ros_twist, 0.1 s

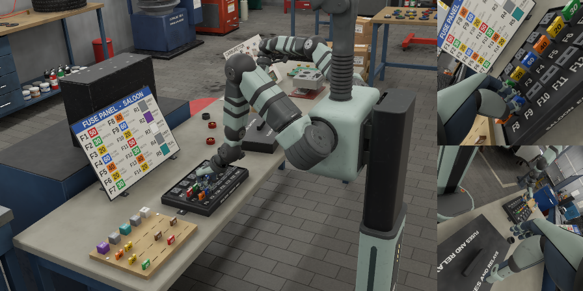R 518 -427 196, 0 0 -100, -14 99 0, 81, tips 13 -10 103, 18 89 104, 3 90 105, -11 90 102. L 461 141 44, 5 3 -100, -100 -2 -5, 0, tips 12 -31 104, 20 -44 105, 5 -44 105, -9 -36 47. Base. Camera -355 1321 920, 48 -75 -44, -86 -51 -6

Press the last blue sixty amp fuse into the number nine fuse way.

right_twist: {linear: {x: 0.006, y: 0.000, z: -0.002}, angular: {x: 0.00, y: 0.00, z: 0.00}}
right_gripper: {position: 0.081}
right_thumb: {thumb_x: 0.000, thumb_y: 0.000, thumb_z: 0.000}
right_index: {index_x: 0.000, index_y: 0.000, index_z: 0.000}
right_middle: {middle_x: 0.000, middle_y: 0.000, middle_z: 0.000}
right_ring: {ring_x: 0.000, ring_y: 0.000, ring_z: 0.000}
left_twist: {linear: {x: 0.004, y: 0.001, z: 0.027}, angular: {x: 0.00, y: 0.00, z: 0.00}}
left_gripper: {position: 0.000}
left_thumb: {thumb_x: -0.019, thumb_y: 0.145, thumb_z: 0.070}
left_index: {index_x: 0.011, index_y: -0.067, index_z: 0.036}
left_middle: {middle_x: 0.008, middle_y: -0.072, middle_z: 0.042}
left_ring: {ring_x: 0.000, ring_y: 0.000, ring_z: 0.000}
cmd_vel: {linear: {x: 0.000, y: 0.000}, angular: {z: 0.00}}
